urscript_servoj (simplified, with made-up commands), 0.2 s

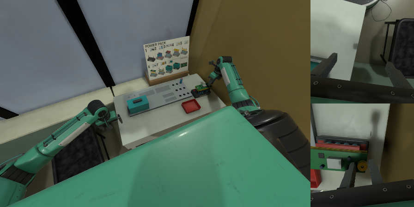R joints 18 49 9 65 41 -97 145, 504 -722 853, 0 0 -100, 17 -99 0, 29. L joints 43 34 -68 110 52 -96 67, 473 122 845, 0 0 -100, 0 100 0, 110. Torso joints 716. Base. Camera 119 -31 1495, 50 -23 -83, -41 -91 0
right: servoj([0.3189, 0.8505, 0.1657, 1.1311, 0.7168, -1.6861, 2.5354])
right: rq_move(187)
left: servoj([0.7475, 0.5870, -1.1793, 1.9217, 0.9057, -1.6720, 1.1628])
left: rq_move(0)
set_torso([0.716])
set_base([0.000, 0.000, 0.0000])

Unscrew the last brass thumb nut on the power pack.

right: servoj([0.3187, 0.8489, 0.1671, 1.1334, 0.7102, -1.6876, 2.5553])
